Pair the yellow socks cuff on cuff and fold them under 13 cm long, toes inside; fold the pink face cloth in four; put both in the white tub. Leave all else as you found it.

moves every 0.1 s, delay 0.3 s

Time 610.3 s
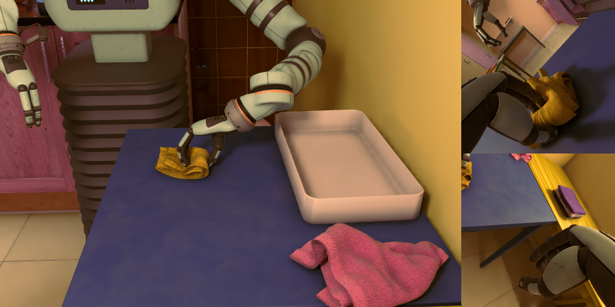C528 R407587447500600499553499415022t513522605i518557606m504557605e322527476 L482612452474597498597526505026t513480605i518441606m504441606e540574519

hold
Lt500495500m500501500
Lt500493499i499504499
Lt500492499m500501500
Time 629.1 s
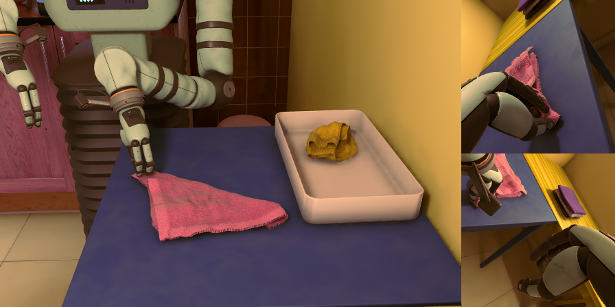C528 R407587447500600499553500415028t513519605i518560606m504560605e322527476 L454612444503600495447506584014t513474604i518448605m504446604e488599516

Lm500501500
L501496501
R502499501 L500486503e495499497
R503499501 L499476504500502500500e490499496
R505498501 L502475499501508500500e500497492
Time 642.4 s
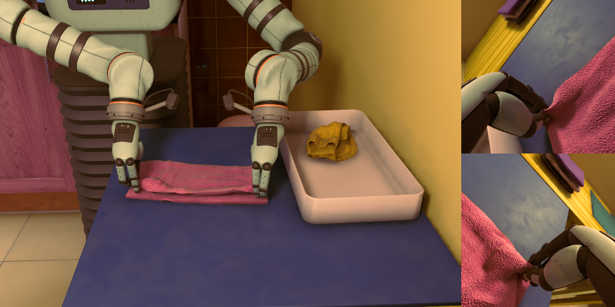C528 R454612428500600503494503400000t514531604i519542606m505528598e388537465 L512612425501600503506497600000t512463602i518453605m507456604e538576516

L499498501
hold
Rt505538477i494472482 Lt506470482i498524487
Rt503528485i497482490m499508503 Lt504480490i498515492m497505496
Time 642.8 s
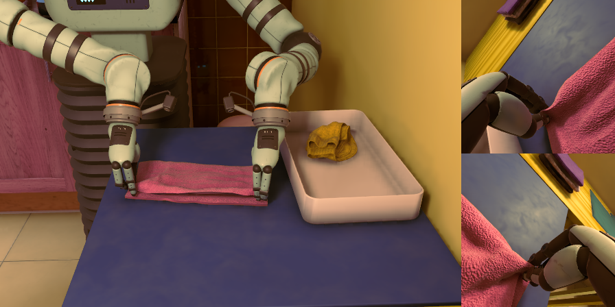C528 R453612426501600503494503400000t514531604i519542606m505528598e387537464 L512612423501600503506497600000t512463602i518453605m507456604e537576515

Rt500504497i499504499m498524507 Lt501503500i500497499m497491500
Rt499484501i499519501m498534508 Lt501521502i501484500m497481501
Rt499478501i499521499m498530506 Lt503525502i502483500m499482500
Rt500476501i498518498m501522502 Lt501523502i502485501m499487500
Rt500489500i499513497m502517499 Lt500510501i500494501m500495500
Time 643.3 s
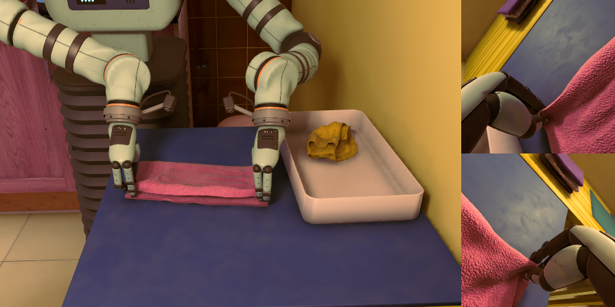C528 R453612426501600503494503400000t513534603i519548606m504537601e387537464 L512612423501600503506497600002t511465602i516450605m504450605e537576515

Rt500498500i500503499m501506500 Lt500502500i500499500
Rt500502500i501498500m500499500
Ri500496501 Li500501500
Ri500497501
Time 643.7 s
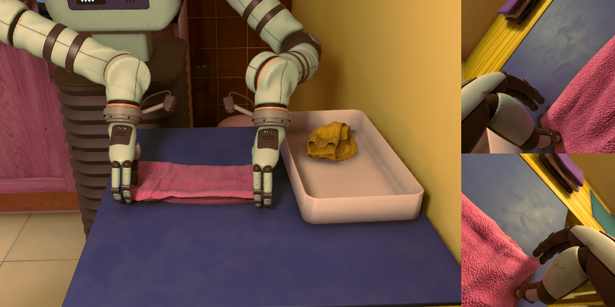C528 R453612426501600503494503400045t512511605i517569604m504568605e387537464 L512612423501600503506497600040t513488604i518434606m503435605e537576514

Rt500503500i500500501m499500500
R499497501t501511499i500495500m500498500 L499496501
R498487500t501518496i500490498m500495499e500490498 L499487500
R495475500500499500500t501515497 L499477499500501500500
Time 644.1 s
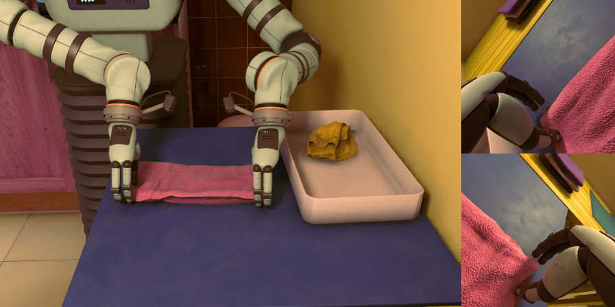C528 R453612426501600503494503400039t513513605i518565605m504565605e387537464 L512612423501600503506497600038t513486604i518435605m504435605e537576514

R486470503500497500500t499492501i500503501m500501501 L499474501500505501500
R475470507500494500500m500503501 L498475503499510501500
R464475512500491500500i500507501 L498480505499517501500
R455482516499489500500 L497485506499524501500
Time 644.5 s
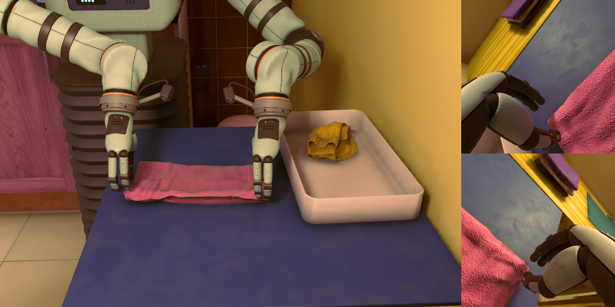C528 R452605426501600503495503400018t514529602i518557604m503561604e386533463 L512606423500600503508497600038t513486604i518435606m504435605e538574513

R451486517499488500500m500501500 L498489507498526502500
R451487517500488501500 L498492508498527503500e502498501
R451486518500488501500 L498494510499527502500e500499499
R451486518500488500500 L499495511499526502500e499498497
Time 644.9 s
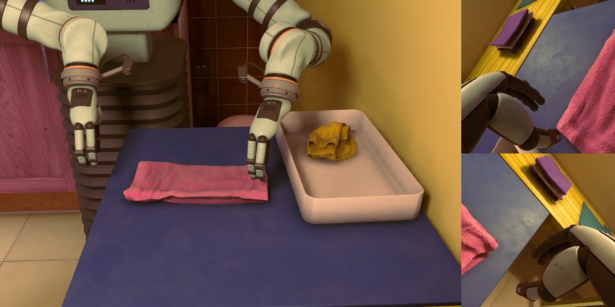C528 R436596431501600501509501400037t512515605i518564605m503564605e367524461 L511598425500600502536499593038t513486604i518435606m504435605e542569513

R453487517500488500500 L500497510498526502500
R456488516500489501500 L499499509498527502500
R467491512500492501500 L499500509499527501500
R479494507500495500500 L500500509499526501500
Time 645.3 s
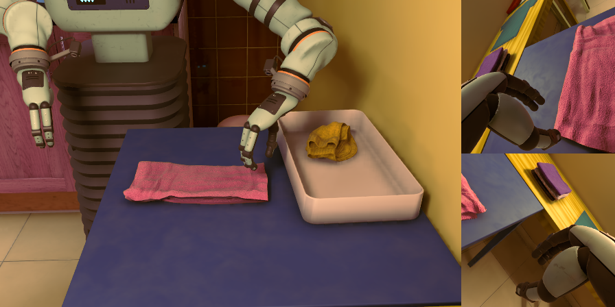C528 R415590438501600500527500404038t512514605i518565605m503565605e342518465 L511597428496600500570503571038t513486604i518435606m504435605e543568514

R490497504 L501501509498526502500
L501502509498526502500
L501502509499525502500
L500501508499523501500
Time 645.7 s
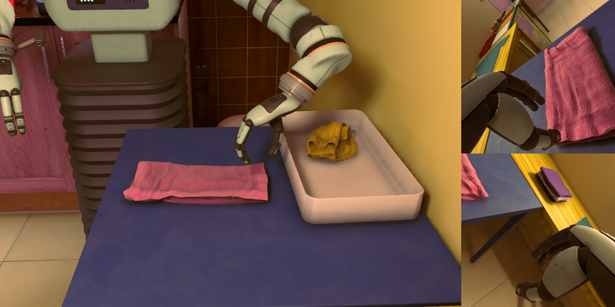C528 R402587442501600499537499407038t512514605i518565605m503565605e325515474 L510597432493600499592507538038t513486604i518435606m504435605e542566511

L500501507499517501500
L500500505500511500500
L499499503500505500500
hold
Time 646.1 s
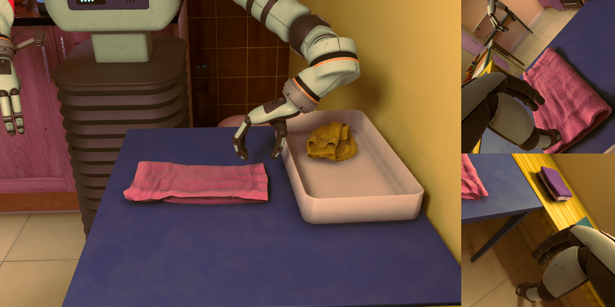C528 R402587442500600500537499407038t512514605i518565605m503565605e325515474 L511599435490600500599510502038t513486604i518435606m504435605e540564506

hold
hold
L499509502500499500500
L499519502500498500500
L500523502500498500500
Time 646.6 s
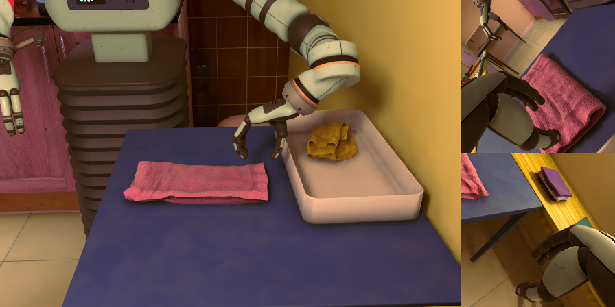C528 R402587442500600500537499407038t512514605i518565605m503565605e325514474 L511599436490599500599510495038t513486604i518435606m504435605e540564504

L500523502500498499500
L499520502
L499515502
L499508501
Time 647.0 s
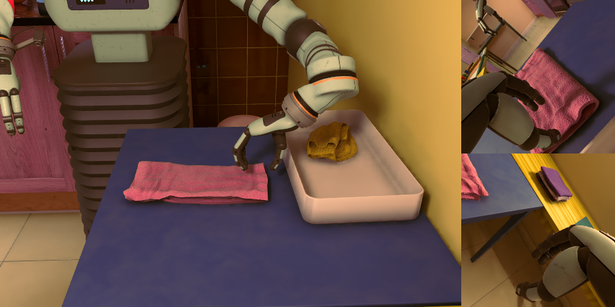C528 R402587442500600500537499407038t512514605i518565605m503565605e325514474 L511606437489599500599511497038t513486604i518435606m504435605e538567505

hold
hold
L500501501500500500500t499499501
Lt499497501i500503500m500502501
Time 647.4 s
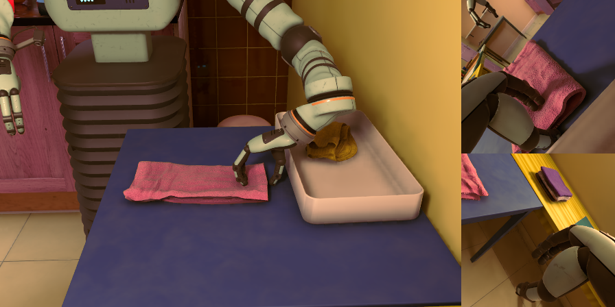C528 R402587442500600500537499407038t512514605i518565605m503565605e325514474 L511613437490599500599510498038t513487604i518435605m504435605e536570506

L500500501t499495500i500505500m500505500
hold
Lt500494500i500506500m500506500
Li500506500m500505500
Lt500496500i500506500m500505500
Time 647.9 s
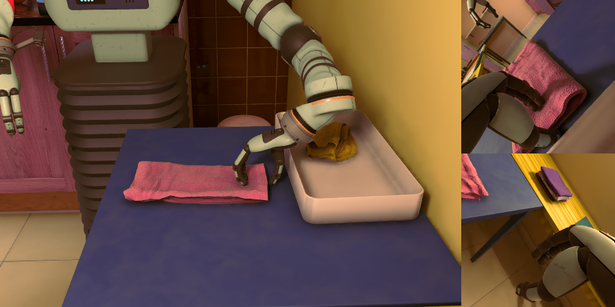C528 R402587442500600500537499407038t512514605i518565605m503565605e325515474 L511613437490599500599510499036t513485605i518437606m504436606e536570505

Lt500495500i500507500m500505500
Lt500495500i500507500m500505500
Lt500495500i500508499m500505500
Lt500495500i500509499m500506500
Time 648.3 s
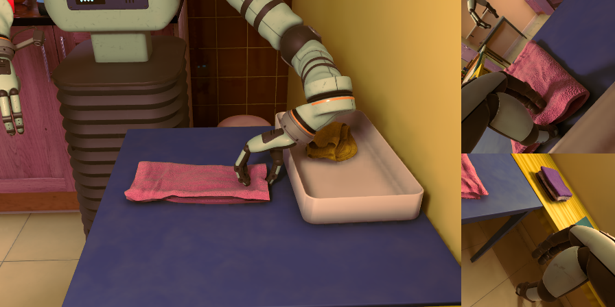C528 R402587442500600500537499407038t512514605i518565605m503565605e325515474 L511613437490599500599510498025t513480605i518442606m504441605e536570505

Lt500495500i500508499m500505500
Lt500495500i500507500m500505500
L501500501t500494500i500508500m500506500
Lt500494500i500503499
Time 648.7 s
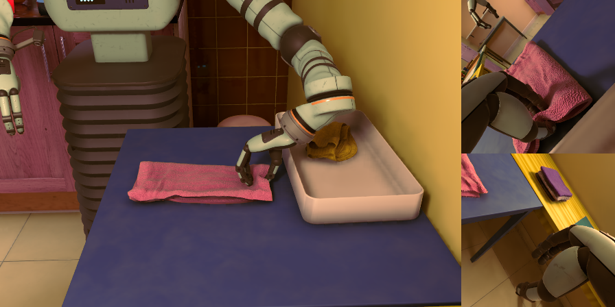C528 R402587442500600500537499407038t512514605i518565605m503565605e325515474 L511613437489599500599511498015t513475605i518448606m504446605e536570505

Lt500493499i500502498m500506499
Lt500491499m500507499
Lt500488496i499512496m500504498
Lt502474488i497522491m500509495
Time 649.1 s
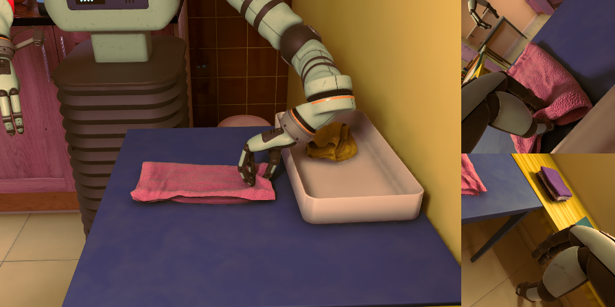C528 R402587442500600500537499407038t512514605i518565605m503565605e325515474 L511613437490599500599510498007t513471606i518453607m504451606e536570505

Lt505463477i496531484m501514492
Lt506460474i495531482m501514492
hold
hold
